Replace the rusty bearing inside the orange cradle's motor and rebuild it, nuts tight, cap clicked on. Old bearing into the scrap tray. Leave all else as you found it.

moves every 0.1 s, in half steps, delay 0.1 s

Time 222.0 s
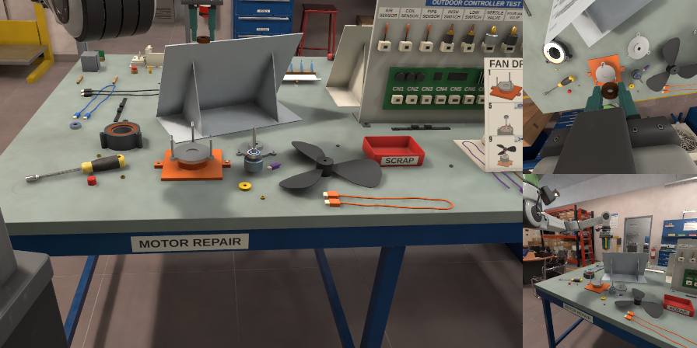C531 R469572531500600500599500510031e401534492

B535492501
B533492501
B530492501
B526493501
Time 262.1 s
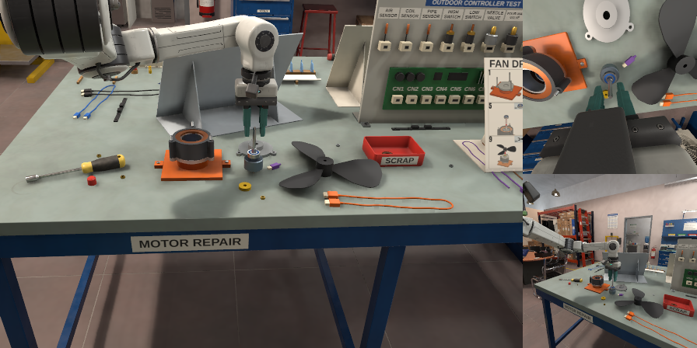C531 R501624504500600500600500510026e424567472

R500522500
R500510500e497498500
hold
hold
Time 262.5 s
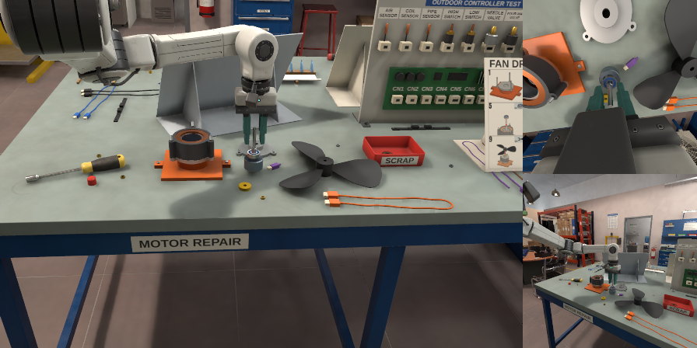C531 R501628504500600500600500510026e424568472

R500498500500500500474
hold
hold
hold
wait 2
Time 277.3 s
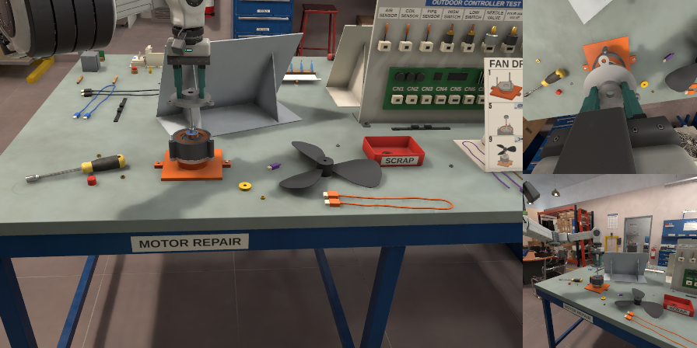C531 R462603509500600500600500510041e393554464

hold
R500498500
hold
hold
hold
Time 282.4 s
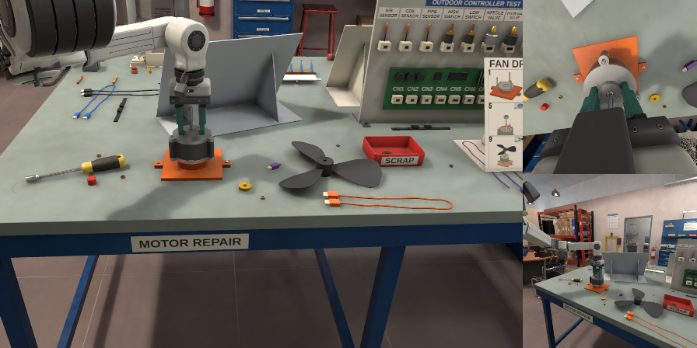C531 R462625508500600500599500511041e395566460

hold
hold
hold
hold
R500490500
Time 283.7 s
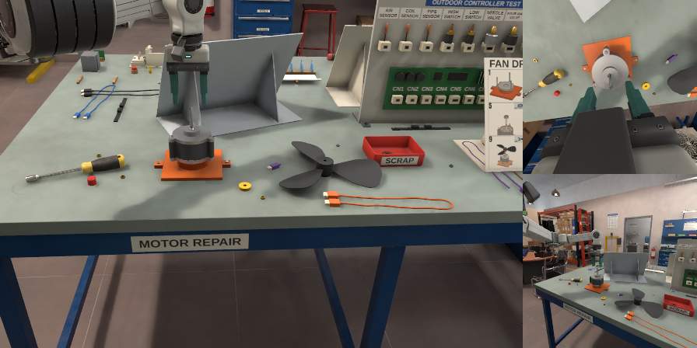C531 R460603509500600501599500512055e392555463

R429494507499478499500e458494471
R412514509499472499500
R405528511500470500500
R404538512500470500500
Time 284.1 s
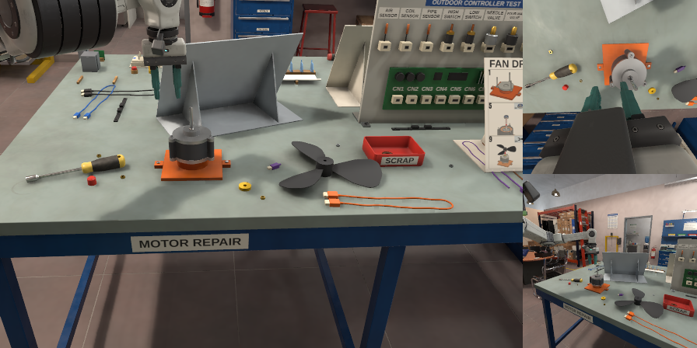C531 R443605511501600500595499531029e382556455

R404542512499470501500e463516455
R405546511499470501500e467514457
R409548509501472501500e473522457
R412554509501472501500e478524460
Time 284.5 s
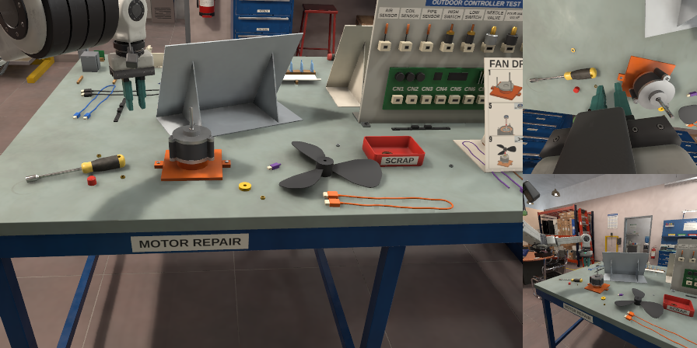C531 R423615513500600500586500551018e375560446

R413556511500472500500e484522466
R416560511500474500500e488522470
R422564508500476500500e495524477
R438566507501480501500
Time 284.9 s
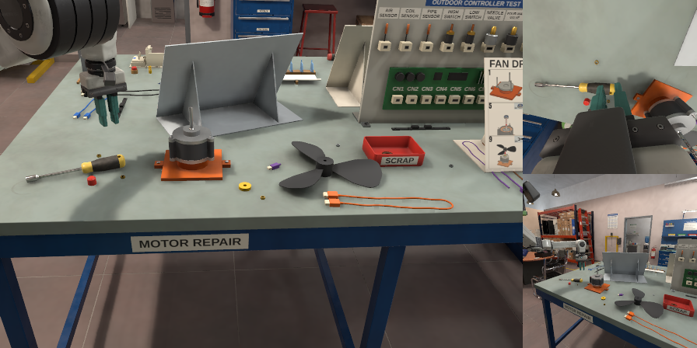C531 R405627515500600499575500566018e373565439

R455564505501486501500
R474556502500492500500
R492544500
R500532500
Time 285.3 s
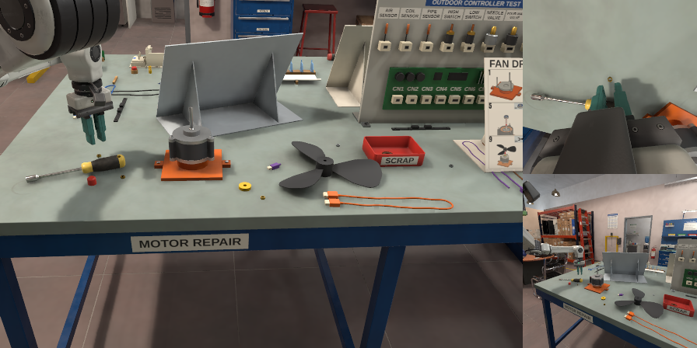C531 R399640516501600499570500571018e375570437

R500520500
R500510500
hold
hold
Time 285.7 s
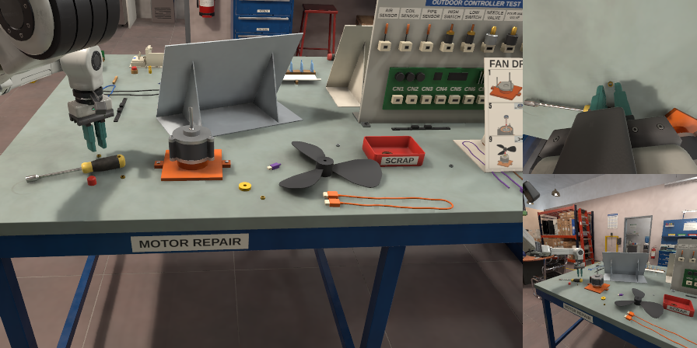C531 R399643516500600500570500571018e375572437

R500500500
hold
R501508501
R500520503
R500528503
R499526501501500501500
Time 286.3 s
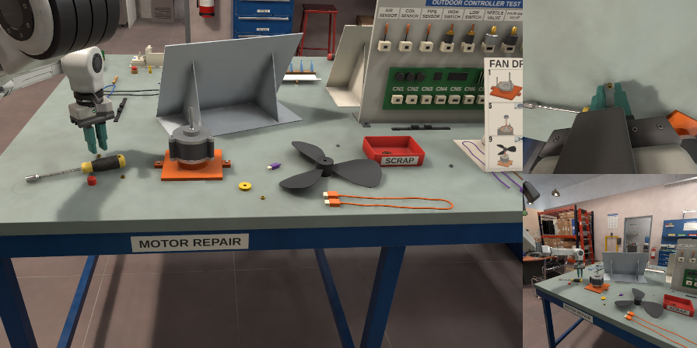C531 R399646516500600500570500571018e377573438

R500518500
R501508499e499498501
hold
hold
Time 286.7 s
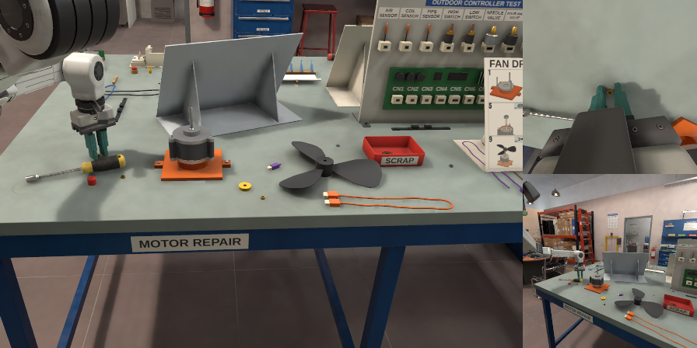C531 R399649516500600500570500571018e377574438

hold
R500500500500500500481
hold
hold
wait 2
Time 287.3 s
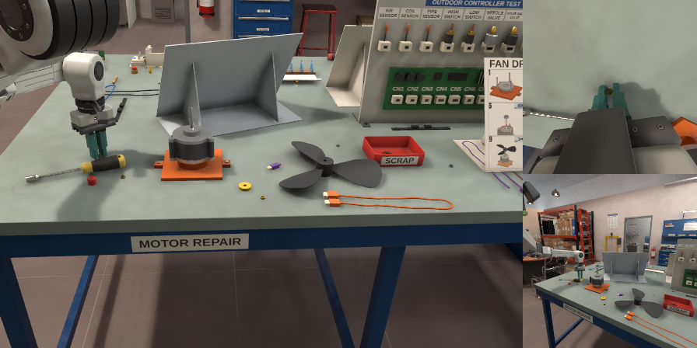C531 R399649516500600500570500571010e377574438

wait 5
R500502500
hold
hold
R500484500
R503464500
R516442496
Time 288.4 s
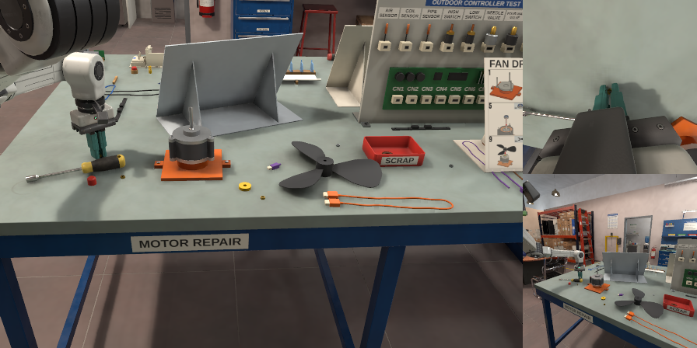C531 R399647517500600500570500571009e376572438

R534430492
R557422490e490472510
R574422487e497472517
R582428485e505478523
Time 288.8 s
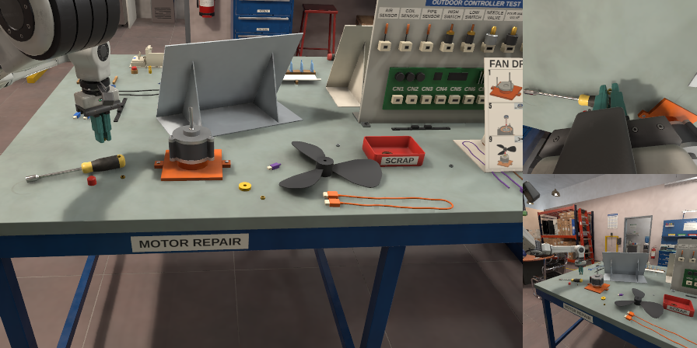C531 R407632515500600501570500571009e374567440

R587432483e511482529
R591436482e518484533
R594440482e522484537
R597444482e529486542
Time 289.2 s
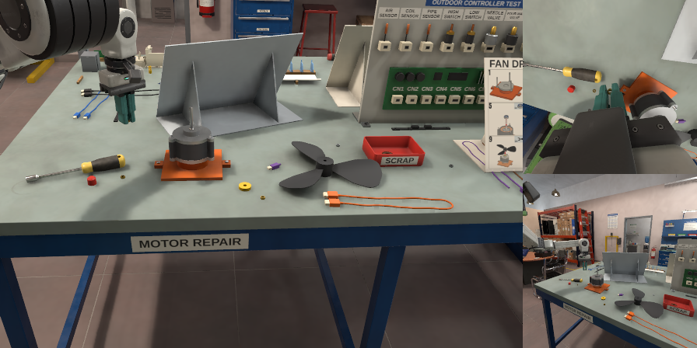C531 R426618511500600500570500571009e377563446

R599450482e536486546
R599456482e543488548
R604462481e544476552
R605474480e548470553
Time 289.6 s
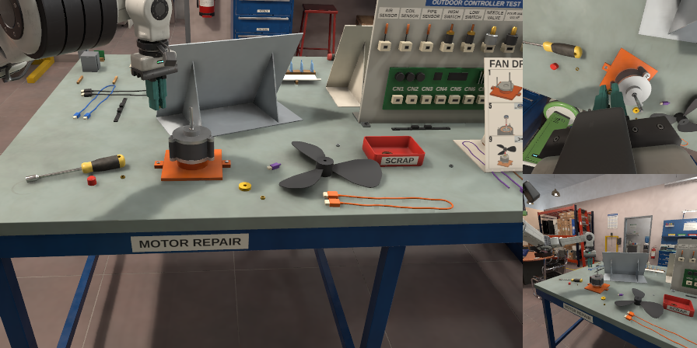C531 R447608508500600500570500571009e386560456

R606486481e556482549
R597512482e559504538
R584534483e555522525
R555554488e538530511
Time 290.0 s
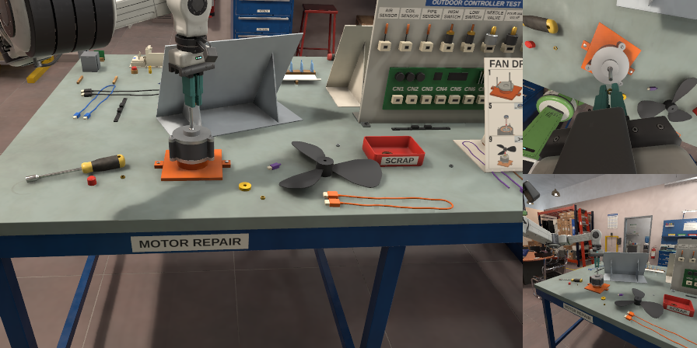C531 R468607504499600500570500571009e398559465

R528564495e520532498
R510556499e509528492
R503540500e503520492
R500526500e500512494
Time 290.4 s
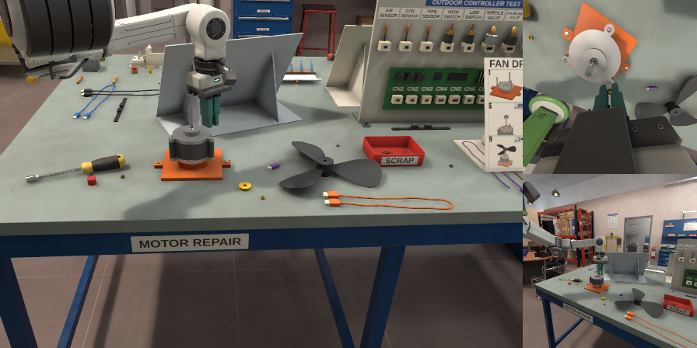C531 R474619503500600500570500571009e401565464

R499516499
hold
R500502500
hold
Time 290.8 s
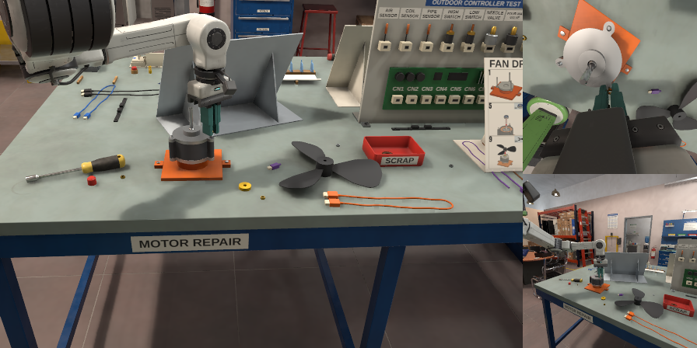C531 R474622503500600500570500571009e401566464

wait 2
R500500497
R500502497
R499506499
R500508500
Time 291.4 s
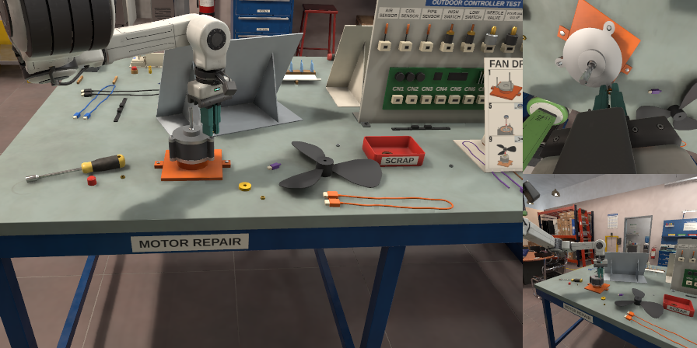C531 R474622503500600500570500571009e401566464

R500508500
R500508500
hold
hold
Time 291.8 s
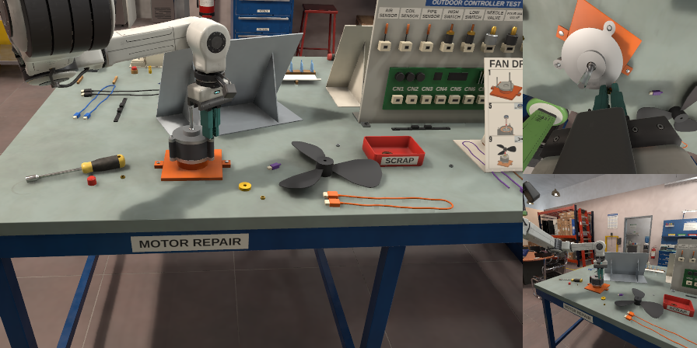C531 R474624503500600500570500571009e401567463

R501502499499544499500
R501502499499590499500e496476510
R501502499500610500500
R501502499500612500500
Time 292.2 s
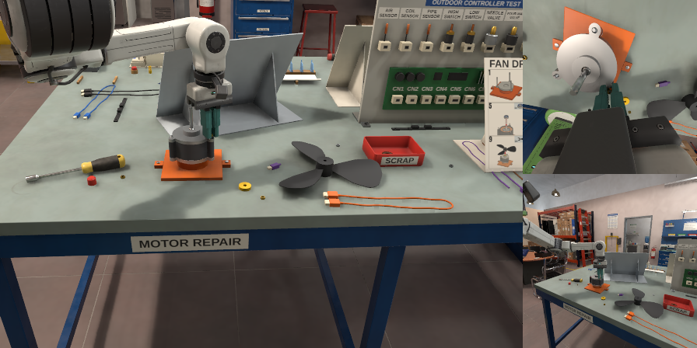C531 R474624503500600500593500537009e400563465

R501502499500612500500e497470511
R501502499500612500500
R501502499500612500500
R501502499500610500500e497476508
